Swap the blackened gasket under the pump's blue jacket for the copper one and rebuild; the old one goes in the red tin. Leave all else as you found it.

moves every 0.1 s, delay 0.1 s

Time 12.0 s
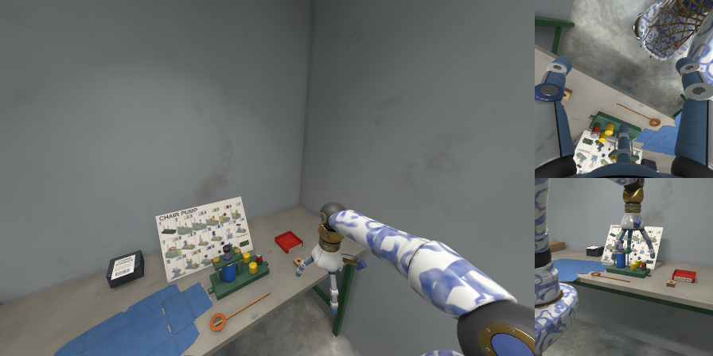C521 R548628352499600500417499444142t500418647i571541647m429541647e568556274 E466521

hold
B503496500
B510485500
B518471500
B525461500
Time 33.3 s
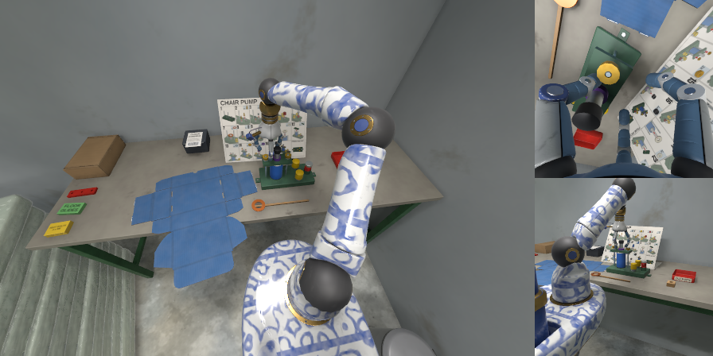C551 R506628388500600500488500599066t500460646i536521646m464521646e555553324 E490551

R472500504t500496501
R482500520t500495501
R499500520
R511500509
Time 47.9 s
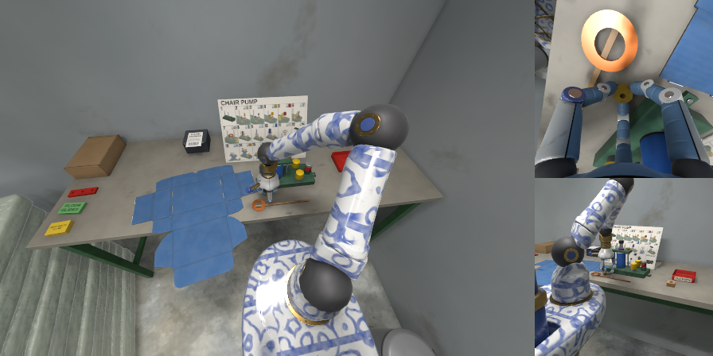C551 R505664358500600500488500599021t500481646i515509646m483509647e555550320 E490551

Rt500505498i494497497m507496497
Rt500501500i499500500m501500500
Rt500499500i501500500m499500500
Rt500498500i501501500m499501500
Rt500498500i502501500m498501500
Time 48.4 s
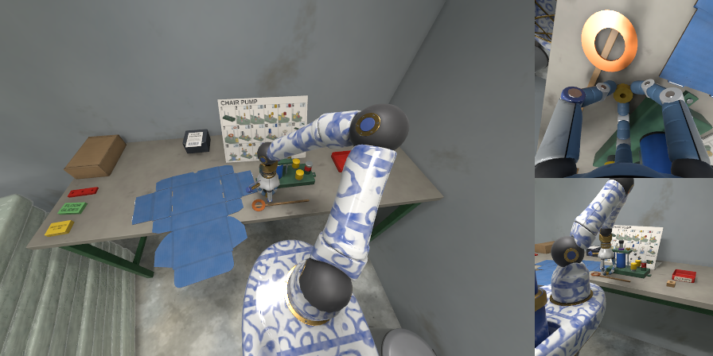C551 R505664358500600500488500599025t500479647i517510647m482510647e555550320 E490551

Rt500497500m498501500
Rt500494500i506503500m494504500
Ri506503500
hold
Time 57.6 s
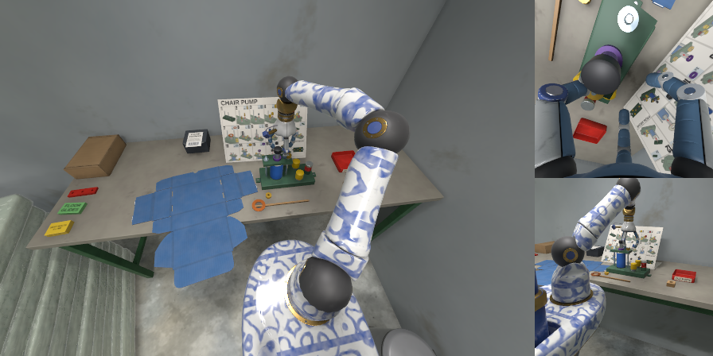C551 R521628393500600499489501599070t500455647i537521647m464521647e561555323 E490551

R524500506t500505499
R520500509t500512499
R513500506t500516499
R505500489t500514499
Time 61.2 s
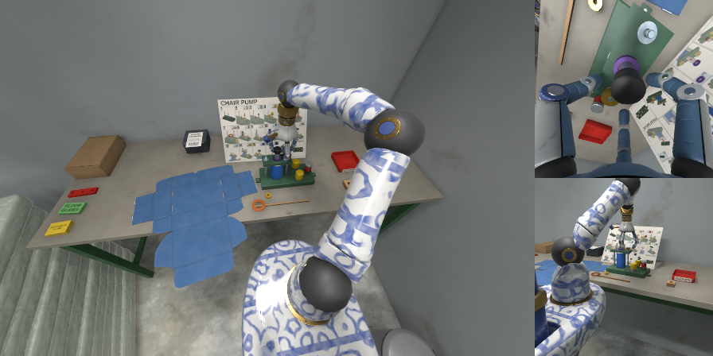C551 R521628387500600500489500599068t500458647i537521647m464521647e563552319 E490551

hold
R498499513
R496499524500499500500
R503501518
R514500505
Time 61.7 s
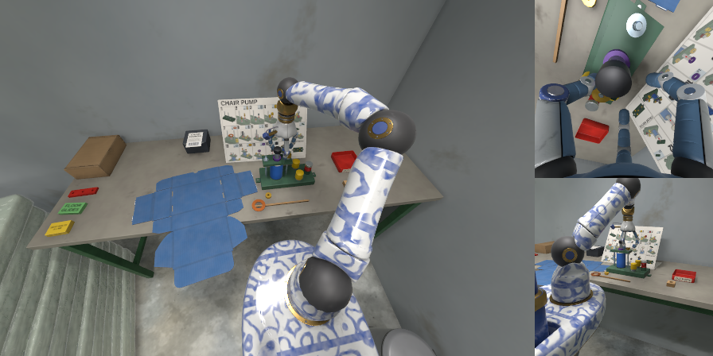C551 R520628392500600500488500599068t500458647i537521647m464521647e561555323 E490551

R521499502
R524500507t500505499
R520501509t500512499e504501499
R513500505t500515498
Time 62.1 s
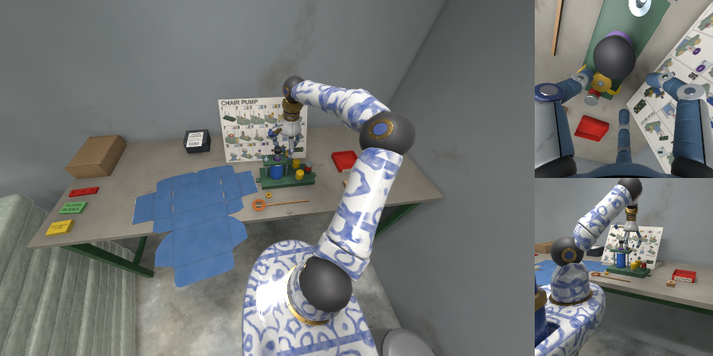C551 R526628394500600500489500599076t500447647i537521647m464521647e564556323 E490551

R504500488t500513498
R497500474t500508499
R483499477t500503500
R472499492t500497501
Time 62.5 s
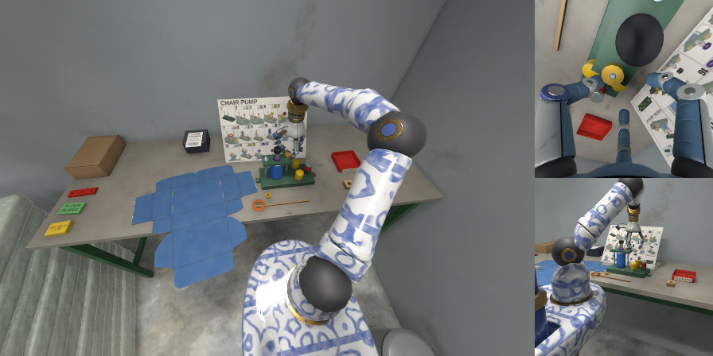C551 R529628390500600500488500599065t500463645i537521647m464521647e566553318 E490551

R475500511t500495501
R489500522t500495501
R504500517
R515500505
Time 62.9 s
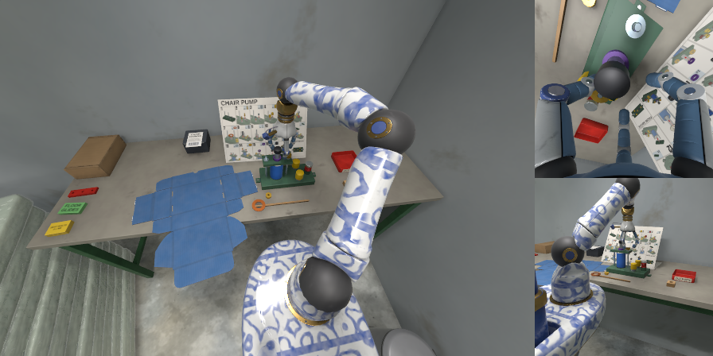C551 R520628392500600500488500599067t500459647i537521647m464521647e561554323 E490551

R521499502
R525500507
R520501510t500511499
R513501506t500515499
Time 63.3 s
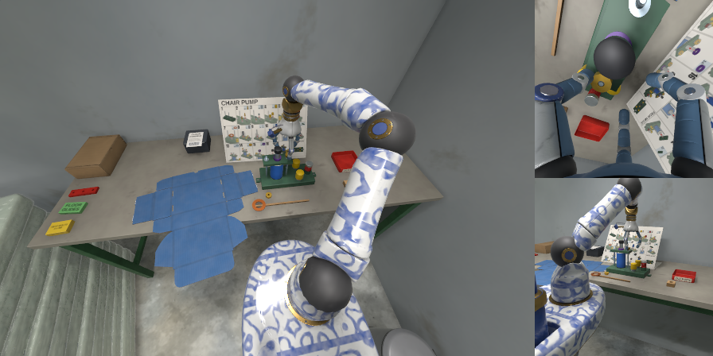C551 R526628394500600500489500599076t500447647i537521647m464521647e563555323 E490551

R505500488t500514498
R498499473t500509498
R483499477
R471500492t500497501
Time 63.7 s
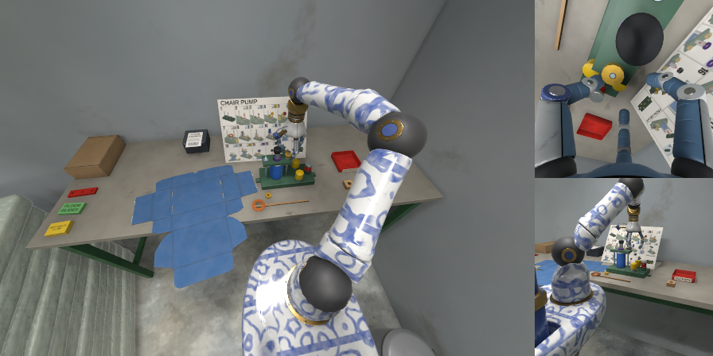C551 R529628390500600500488500599065t500463646i537521647m464521647e566553318 E490551

R476500512t500495501
R489499522t500495501
R504500516
R514500505t500499500e503500498
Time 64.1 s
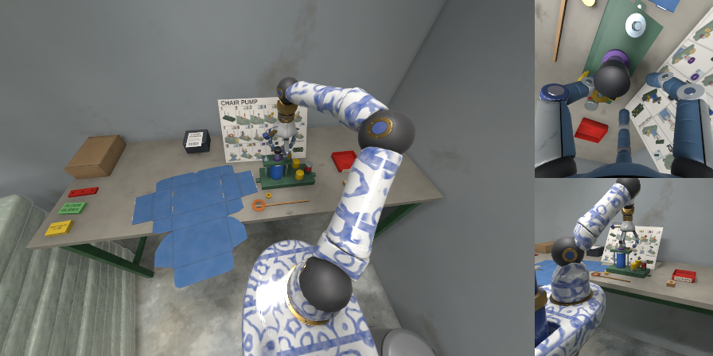C551 R520628392500600500488500599067t500459646i537521647m464521647e561555323 E490551

R521500502
R525500506
R522500510t500510500
R513501506t500515499
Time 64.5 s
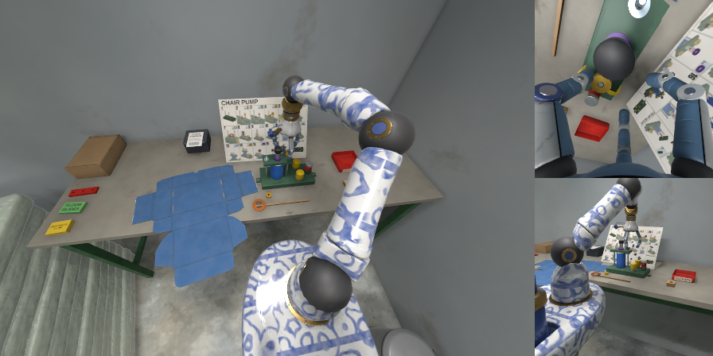C551 R526627394500600500489500599075t500447647i537521647m464521647e563555323 E490551

R505501489t500513499
R498500474t500509499
R483499477
R471499491t500498500
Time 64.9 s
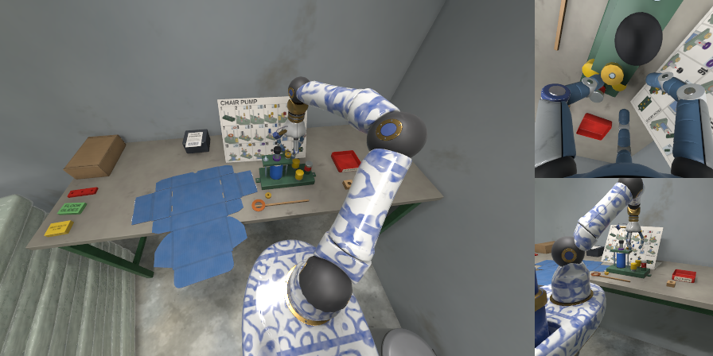C551 R529628390500600500488500599065t500462646i537521647m464521647e566553318 E490551

R475500511t500495500
R490500522
R504500517
R514500505
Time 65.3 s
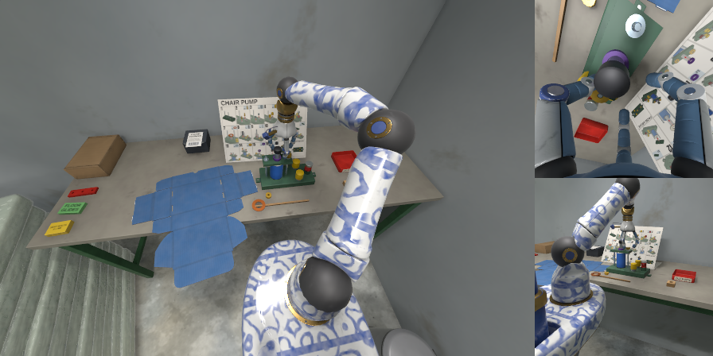C551 R520628392500600500488500599067t500459646i537521647m464521647e561554323 E490551

R521499502t500502500
R525500507t500504500
R521501510t500511500
R513501506t500515499
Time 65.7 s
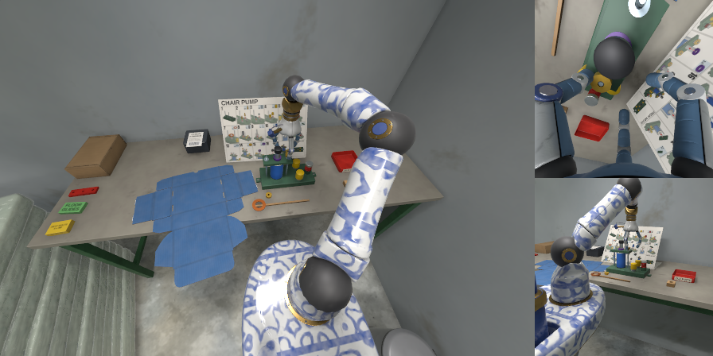C551 R526627394500600500489500599076t500447647i537521647m464521647e563555323 E490551

R505500488t500514499
R498499473t500509499
R483499477t500504499e495485486
R472500490t500497500
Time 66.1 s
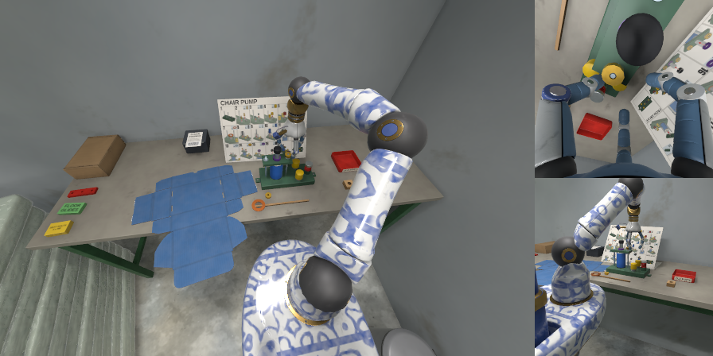C551 R529628390500600500488500599065t500463646i537521647m464521647e566553318 E490551

R478501498t500495501
Rt500495501
R500499500t500497500
hold
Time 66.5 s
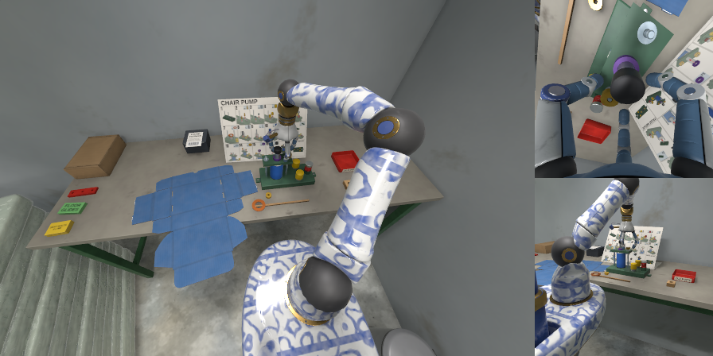C551 R521628387500600500488500599067t500460647i537521647m464521647e562551318 E490551

hold
hold
R498500513
R496500524
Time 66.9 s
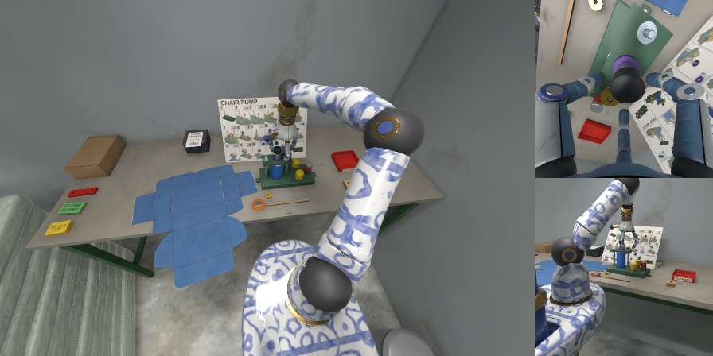C551 R521627388500600500488500599068t500458646i537521647m464521647e562551319 E490551

R504500518
R514500505
R521499501t500502500
R524500506t500505500
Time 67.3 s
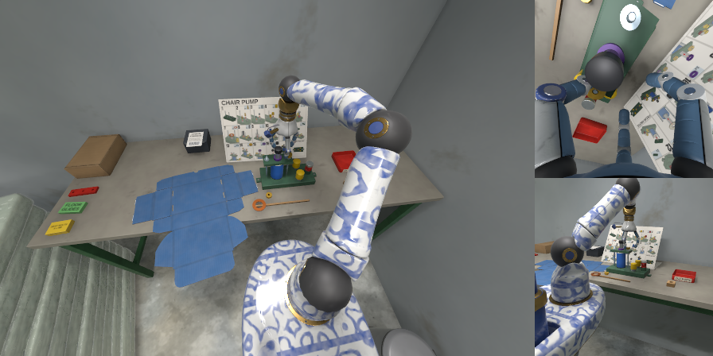C551 R523627393500600500488500599072t500452647i537521647m464521647e562555323 E490551

R520500509t500511500
R513500506t500515499
R505500489t500514499
R498500474t500510498
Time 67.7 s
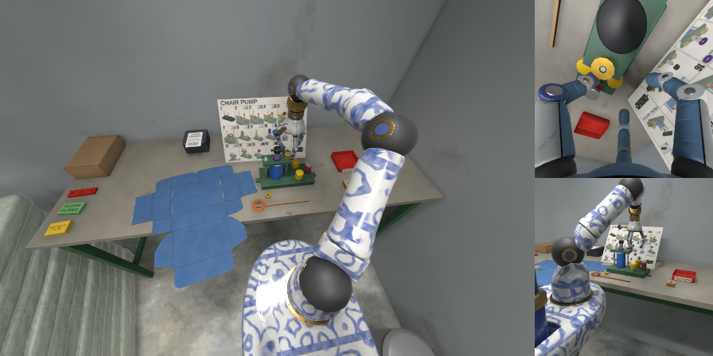C551 R530628395500600500488500599068t500458647i537521647m464521647e564556322 E490551

R483499477t500504499
R471500492t500497500
R475500511t500494501
R489500522
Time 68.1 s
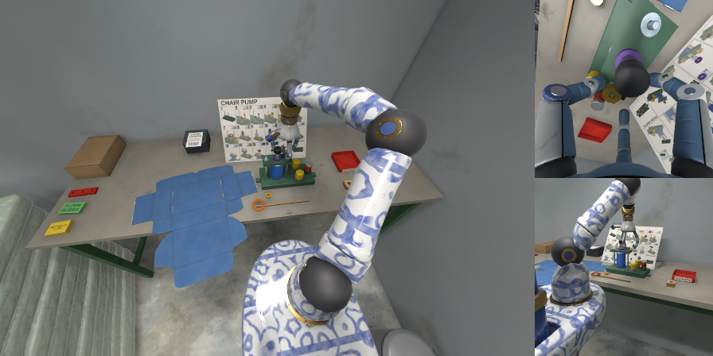C551 R522628388500600500488500599065t500463646i537521647m464521647e564551318 E490551

R504500516
R514500505t500499500
R521499502
R525500507
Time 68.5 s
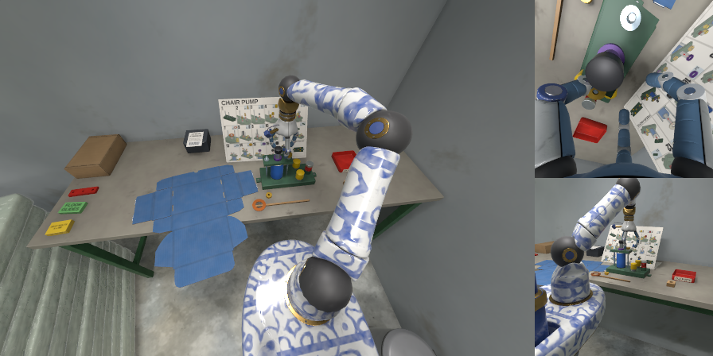C551 R523627393500600500488500599072t500452647i537521647m464521647e562555323 E490551

R521500510t500510499
R513500506t500515499
R505500488t500514499
R498500473t500510499e504482479
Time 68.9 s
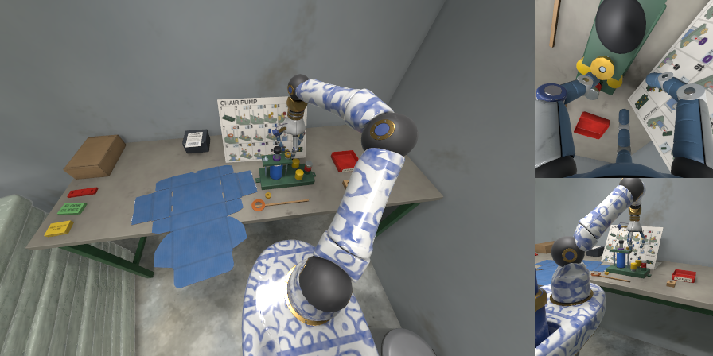C551 R529628395500600500488500599068t500458647i537521647m464521647e565556322 E490551

R483500477e495485486
R471500492t500497500
R475500511t500495501
R489499522t500495501
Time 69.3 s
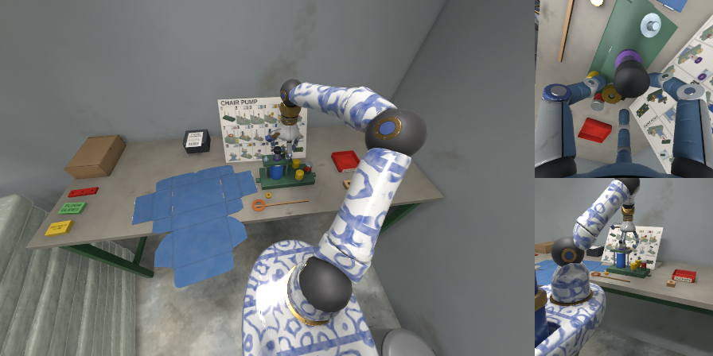C551 R521628388500600500488500599065t500462646i537521647m464521647e563551318 E490551

R504500517t500497500
R514500505
R521499502
R525500506
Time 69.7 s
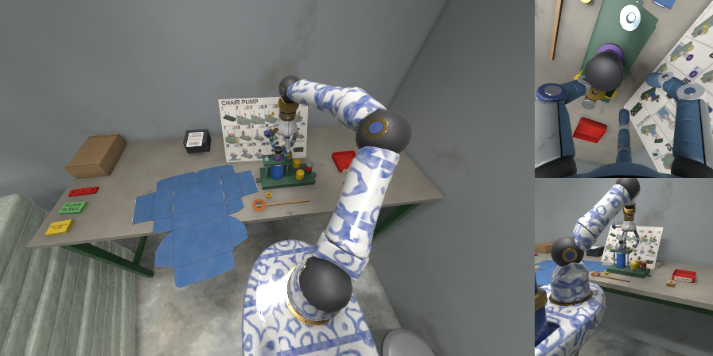C551 R523627393500600500488500599072t500452647i537521647m464521647e562555323 E490551

R521500509t500510499
R513500506t500515499
R505500489t500514499
R498500474t500510499
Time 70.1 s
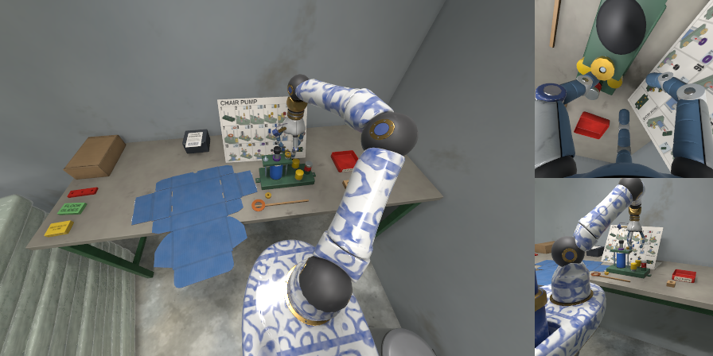C551 R529628394500600500488500599069t500457646i537521647m464521647e564556322 E490551

R484499477
R472500492t500497501
R475500511t500495501
R488500522
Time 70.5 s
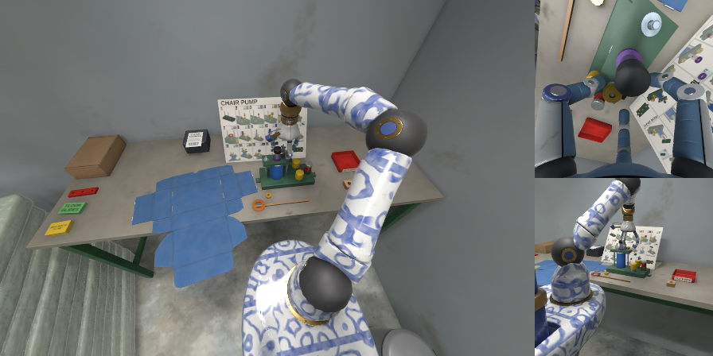C551 R522627388500600500488500599066t500462646i537521647m464521647e564551318 E490551

R504500517t500497500
R515500505
R521499502
R525500506
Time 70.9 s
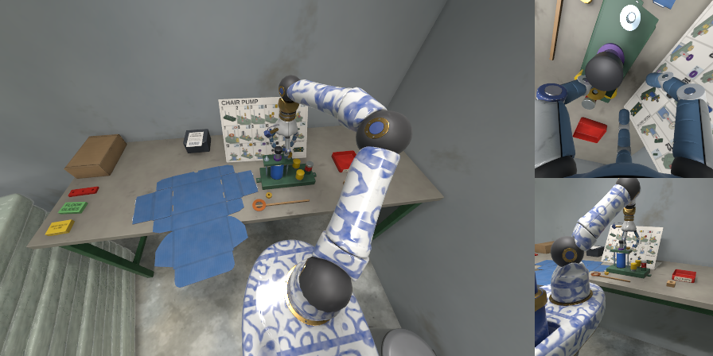C551 R523627393500600500489500599072t500452647i537521647m464521647e562555323 E490551

R520501509t500510499
R512501506t500515499
R504500488t500511499
R498499473e503482478
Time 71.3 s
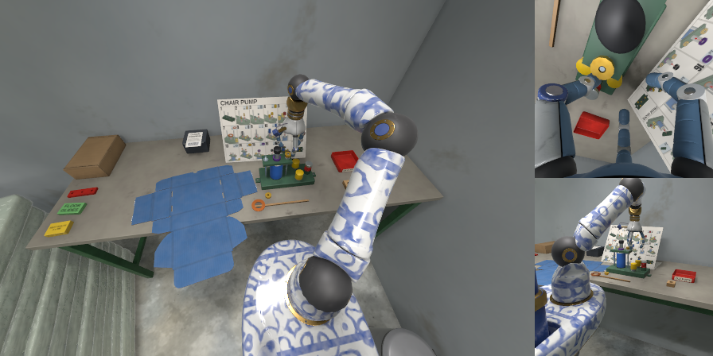C551 R529628395500600500488500599067t500459646i537521647m464521647e565556322 E490551

R484499477t500501500
R472500490t500497500
R478501498t500496501
hold
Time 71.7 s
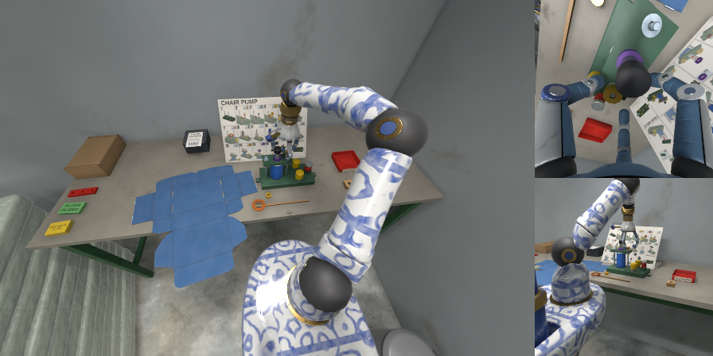C551 R522627387500600500488500599066t500461646i537521647m464521647e563551317 E490551

R500499499t500498500
hold
hold
hold
R503500499500505500500t500505500i496498500m504497500
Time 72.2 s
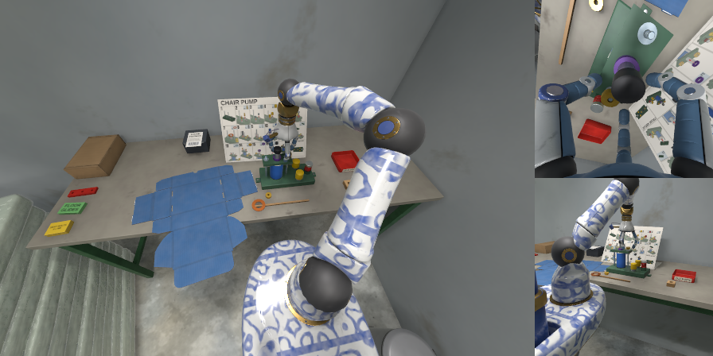C551 R521627387500600500488500599068t500458646i537521647m464521647e562551318 E490551

R506500497500511500500
R508499496500513500500i496498500m504497500
R508499496500512500500t500505500i496497500m505497500
R507500496500512500500t500505500i496497500m505497500
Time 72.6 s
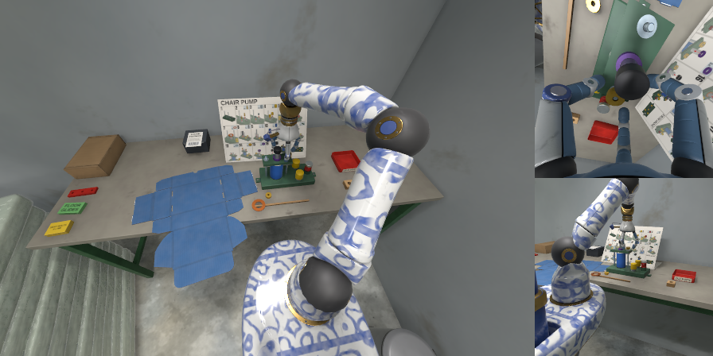C551 R523627386500600500500500600060t500463646i533519647m467519647e562549316 E490551

R507500496500513500500t500505500i495497500m505497500
R504499497500518500500t500505500i495498500m505497500
R501500499500523501500t500505500i495498500m505497500
R500500500500525500500t500505500i495498500m505497500
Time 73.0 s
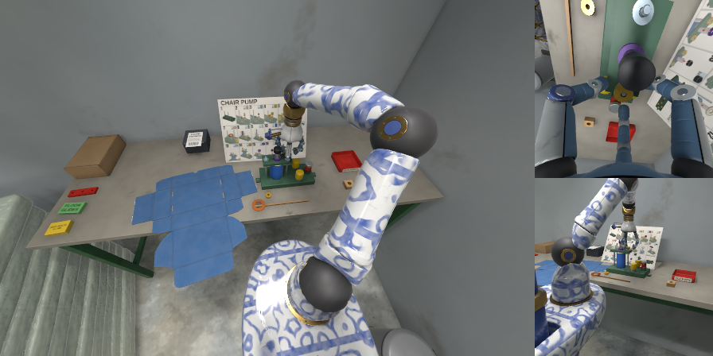C551 R526627385500600500522500598048t500469646i528516647m473516647e562547314 E490551

R500500500500525500500t500505500i496497500m505497500
R500500500500525500500t500505500i496497500m505497500
R499500500500524501500t500504500i496497500m505497500
R500499500500515500500t500504500i495497500m505497500
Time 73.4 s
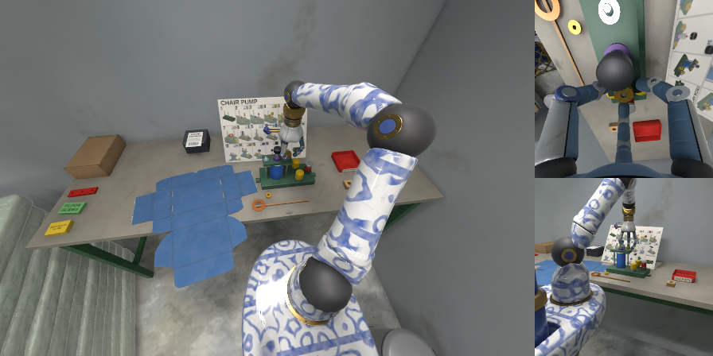C551 R526627385500600500556500583035t500475646i523513647m479512647e559546313 E490551

Rt500504500i495498500m505497500
Rt500504500i495497500m505497500
Rt500505500i495497500m501499499
Rt500499500i495497500
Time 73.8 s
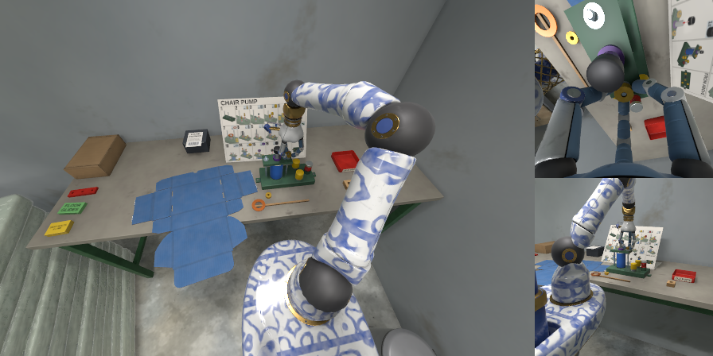C551 R526627385500600500567500574025t500479647i518511647m483510648e558545312 E490551

Rt500504498i495497497m507496496
Rt500509496i489494494m515491493
Rt500512495i487492492m517490492
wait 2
R499500500500497500500i487493493m515492492
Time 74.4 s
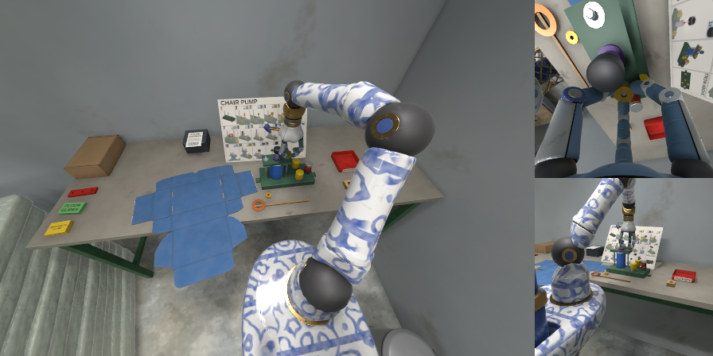C551 R526627385500600500567500574021t500481646i516509646m484509647e558545312 E490551

R499500500500492500500e500499500
R500499500500487500500t500511495m516491492
R500499500500484500500t500512494i485490491m518491490
R500499500500483500500t500513494i485489491m520491490
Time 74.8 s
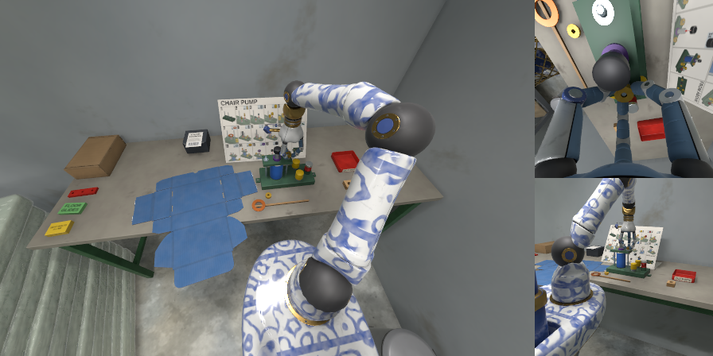C551 R526627384500600500556500583021t500481646i515511646m483507647e559545312 E490551

R499499500500482500500t500513494i484487490m522492489
R499499500500482500500t500514493i484486489m524493488
R500499500500482500500i485485489m524495488
R500498500500482500500i487484490m525497489
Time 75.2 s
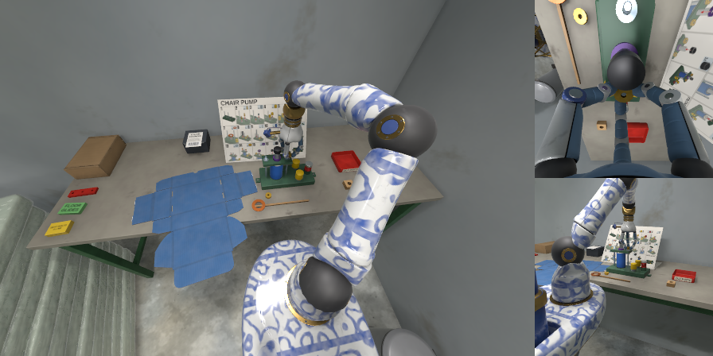C551 R526627384500600500532500595020t500482646i513513646m482504647e561547313 E490551

R500497500500482500500i488482490m526499489
R500496500500484500500i488480489m526500488
R499494500500488500500i489479490m527501488
R499490500500493500500
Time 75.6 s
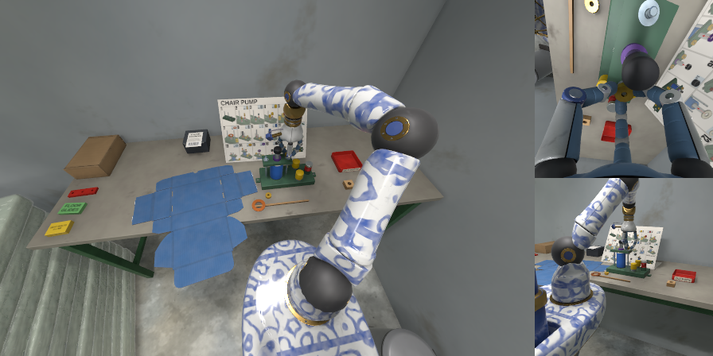C551 R526627384500600500509500600020t500482646i516511646m485506646e563548314 E490551

R498485500t499513494i482485488m520496490
R497475500i478488487m516493491e494493494
R499468499t500510496i477492489m509494495e492492492
R501468497500499500500t500508497i478494490m505495497
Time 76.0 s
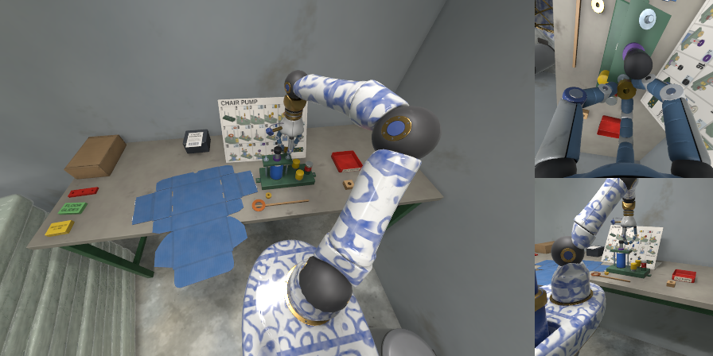C551 R526619385500600500505500600020t500483645i524506648m492510645e563547313 E490551

R501475494500498500500t500510496i476493489m508494496
R502489489500497500500t500511494i474489485m512493493
R503505483500496500500t500512494i474487485m515493491
R504520477499496500500i477487487
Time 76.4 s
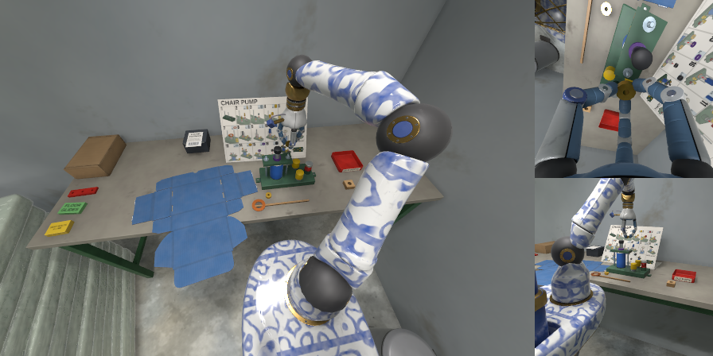C551 R526611381500600500502500600020t500483645i520510647m488509646e561544308 E490551

R504531472499496500500i477488487
R504536471500496500500
R505538471500496500500
R505541475500496500500
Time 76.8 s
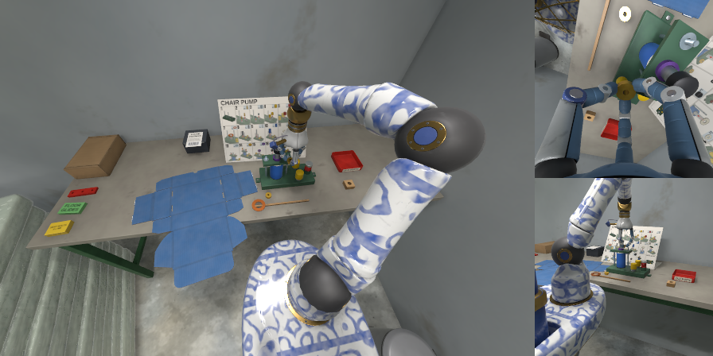C551 R528624369500600500495500600020t500483645i520510647m488509646e564540301 E490551

R504543480500495500500
R502545486499496500500
R501546492499497500500
R500545497t501512495i476489487m515494492
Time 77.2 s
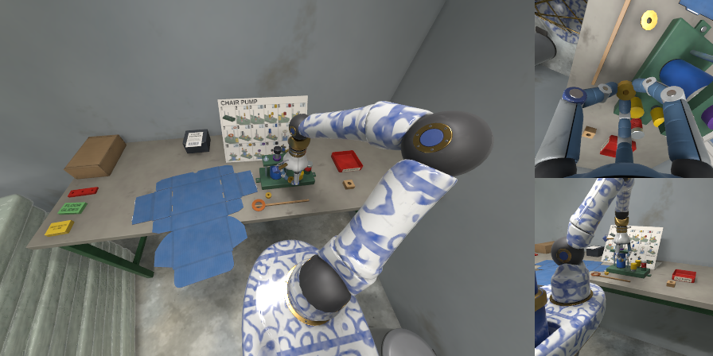C551 R529643362500600500489500599020t500483645i520510647m488509646e568542300 E490551

R500541499
R500532500
R500522500t501511494i476488486
R500513500t501511494
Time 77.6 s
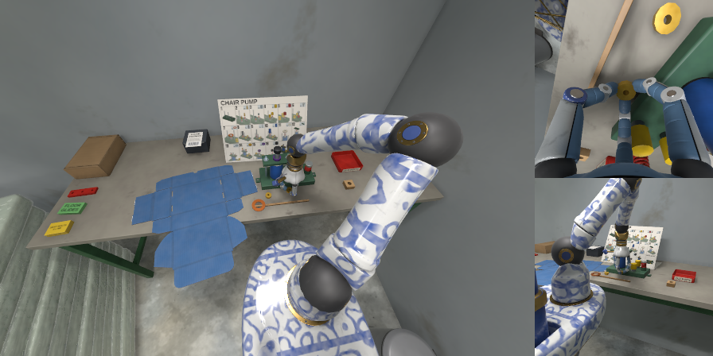C551 R529659361500600499488501599020t500483646i520510647m488509646e569548309 E490551

R500508500t501511494e498501503
R500506500t501509496i478490488m512495494e498500502
R500505500t501506497i481492490m509497496e500501502
R500503500t501506497e500500501
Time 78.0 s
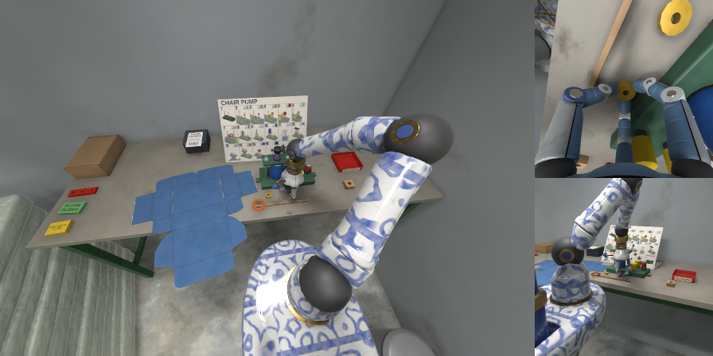C551 R529663361500600500488500599020t500483645i519511647m487509646e569549312 E490551

Rt501506498i481491490
Rt501509496i479489488m513497494
Rt501507497i480489489m511498495
Rt501506497i484491492m509498496
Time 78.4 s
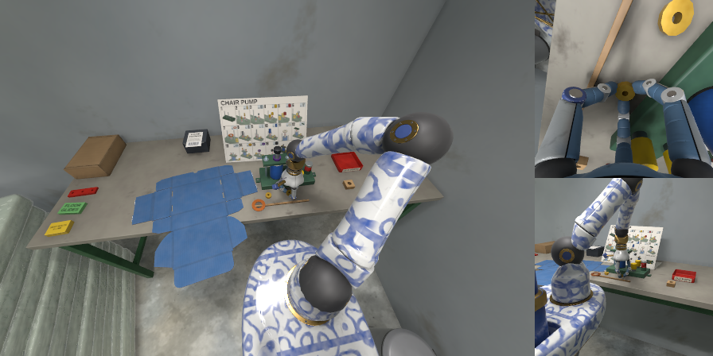C551 R529664361500600500488500599020t500482646i518511646m486508647e569549312 E490551

Rt500502499i495497498m503499499
Rt500499500i501500500m500501500
Rt500499500i501501500m499501500
Rt500498500i501501500m499502500
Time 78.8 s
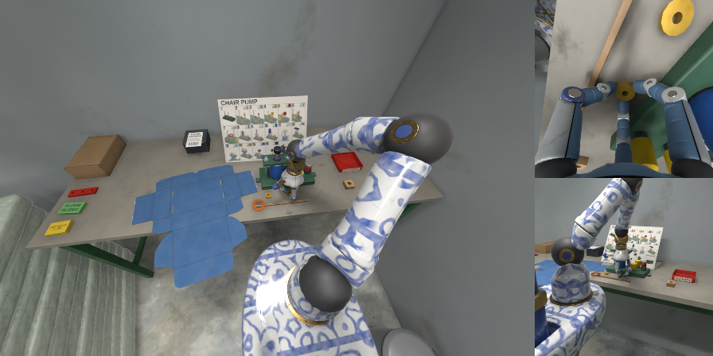C551 R529664361500600500488500599023t500481646i519512646m485508647e569549312 E490551

Rt500498500i501501500m498502500
Rt500494500i505503500m494504500
Rt500494501i506503500m492505500
Rt500495501i504502500
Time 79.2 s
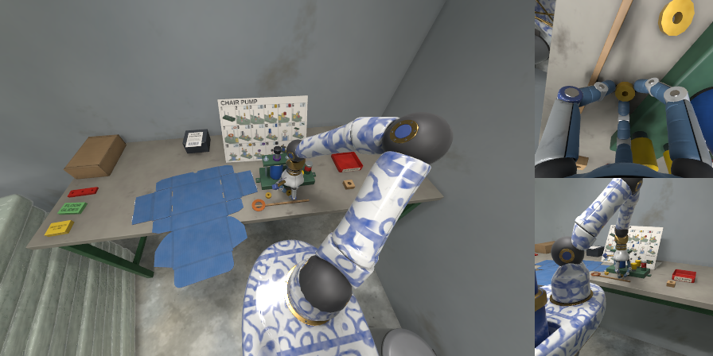C551 R529664361500600500488500599031t500476646i522513647m481511647e569549312 E490551

Ri501500500
Rt500498500
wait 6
R500501501
hold
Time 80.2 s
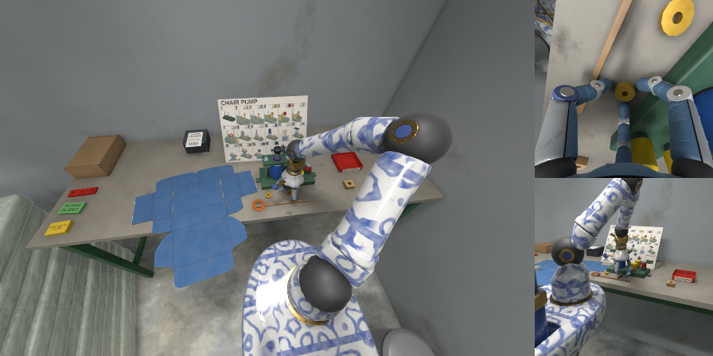C551 R529664361500600500488500599040t500472647i524514646m476514647e569549312 E490551

R500500500
hold
hold
R500489500t500497500i502501500m497502500
R500476500
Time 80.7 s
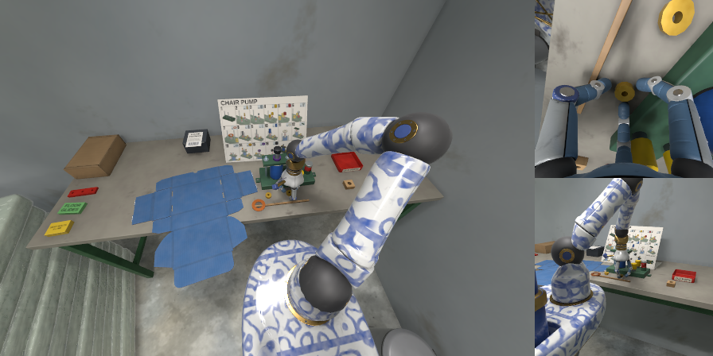C551 R529664361500600500488500599040t500472647i524514646m476514647e569550312 E490551

R500463500t500498500
R500455500500498500500
R499453501500491500500
R497456503500485500500
